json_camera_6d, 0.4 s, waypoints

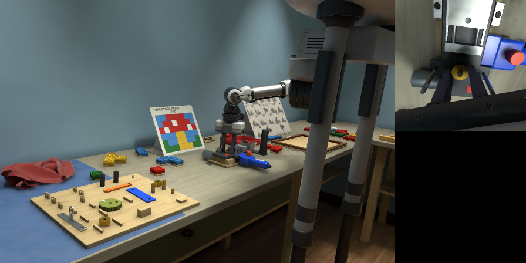R 126 76 1349, -7 98 21, 92 15 -37, 28. Base. Camera 397, 7 -98 -20
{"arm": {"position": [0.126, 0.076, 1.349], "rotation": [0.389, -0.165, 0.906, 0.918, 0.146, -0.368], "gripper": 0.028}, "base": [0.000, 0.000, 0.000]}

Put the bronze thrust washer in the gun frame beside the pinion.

{"arm": {"position": [0.127, 0.075, 1.349], "rotation": [0.389, -0.159, 0.907, 0.918, 0.142, -0.369], "gripper": 0.043}, "base": [0.000, 0.000, 0.000]}
